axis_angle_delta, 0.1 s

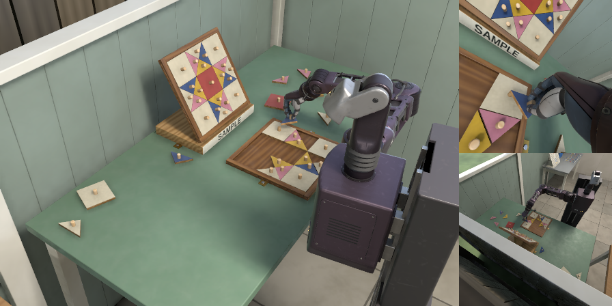R 356 -566 76, 0 -1 -100, 89 -46 1, 5, tips 13 30 104, 20 47 105, 6 48 105, -8 35 50, -18 34 45. Base. Camera -9 779 1011, 32 -71 -63, -91 -41 1

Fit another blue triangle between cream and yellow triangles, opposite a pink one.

position: 0.0 5.4 -0.2; rotation: 0.76 0.33 -0.55 0.7; gripper: 0.0; thumb: 0.1 0.6 -0.1; index: -0.1 -0.4 -0.1; middle: 0.0 -0.3 -0.1; ring: 0.0 0.0 0.0; little: 0.0 0.0 0.0
